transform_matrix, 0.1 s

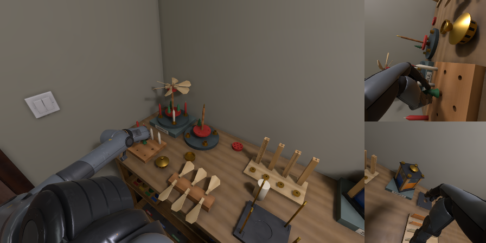R 549 -256 1149, 0 0 -100, 100 0 0, 96, tips 17 -13 122, 29 106 123, 6 107 125, -18 107 121. L 322 715 887, 30 57 -77, -95 21 -22, 3, tips 17 -31 124, 24 -56 125, 6 -44 74, -13 -40 66. Base. Head 54 36. Camera 102 71 1470, 48 65 -59, 81 -59 0
right matrix: 0.000 1.000 0.000 0.549 1.000 0.000 0.000 -0.256 0.000 0.000 -1.000 1.149; gripper: 0.096; thumb: 0.017 -0.013 0.122; index: 0.029 0.106 0.123; middle: 0.006 0.107 0.125; ring: -0.018 0.107 0.121
left matrix: -0.041 -0.953 0.300 0.322 -0.795 0.213 0.568 0.715 -0.605 -0.215 -0.767 0.887; gripper: 0.003; thumb: 0.017 -0.031 0.124; index: 0.024 -0.056 0.125; middle: 0.006 -0.044 0.074; ring: -0.013 -0.040 0.066
base: 0.000 0.000 0.000
head: 0.941 0.628

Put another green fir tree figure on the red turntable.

left matrix: -0.041 -0.953 0.300 0.322 -0.796 0.212 0.568 0.716 -0.605 -0.215 -0.767 0.887; gripper: 0.000; thumb: 0.018 -0.038 0.122; index: 0.024 -0.051 0.123; middle: 0.006 -0.044 0.072; ring: -0.013 -0.040 0.063
head: 0.940 0.629
